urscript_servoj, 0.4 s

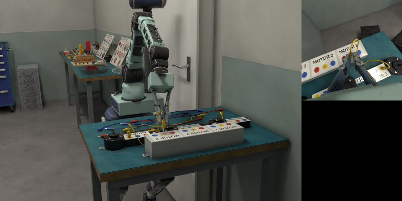R joints -3 29 -8 87 -9 28 11, 723 -74 941, 57 -17 -81, -15 -98 10, 11. Torso joints 219. Base. Camera 1827 -480 1333, -92 30 -26, 32 95 -2
servoj([-0.0448, 0.5127, -0.1326, 1.5212, -0.1593, 0.4970, 0.1863])
rq_move(234)
set_torso([0.219])
set_base([0.000, 0.000, 0.0000])

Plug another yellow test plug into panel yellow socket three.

servoj([-0.0498, 0.5247, -0.1391, 1.5424, -0.1632, 0.4607, 0.1957])
rq_move(255)
